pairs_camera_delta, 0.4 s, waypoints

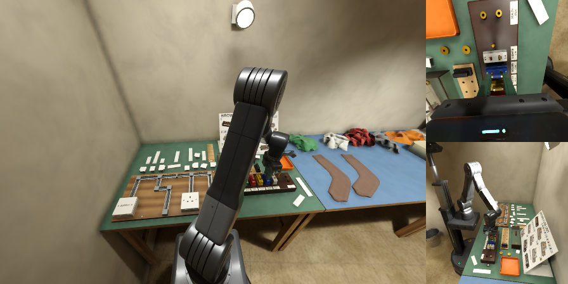R 295 173 771, 0 79 61, 8 60 -79, 25. Base. Camera 704, 0 -79 -61

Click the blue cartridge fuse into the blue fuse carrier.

position x=+0 y=+7 z=+5 rotation rx=+0.0 ry=-0.1 rz=-0.1 grip=-10 | base forward=+0 left=+0 turn_left=+0.0
